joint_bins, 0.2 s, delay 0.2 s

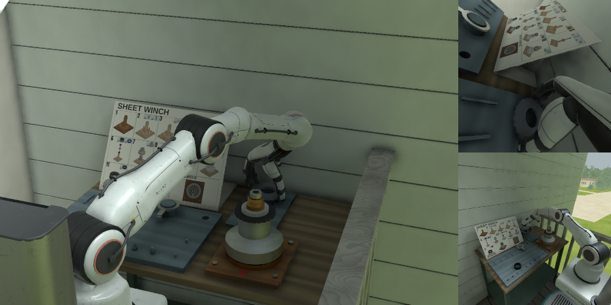R joints 20 64 46 22 69 -121, 848 -155 49, 18 -10 -98, 51 86 0, 102, tips 22 2 177, 34 125 178, 9 126 178, -14 57 90, -30 56 80. Torso joints 500. Base. Camera -803 -580 952, 86 29 -42, 32 -95 1

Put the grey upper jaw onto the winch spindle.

134 99 161 126 135 112 163 128 128 128 128 128 128 128 128 128 128 129 126 128 129 126 128 128 128 128
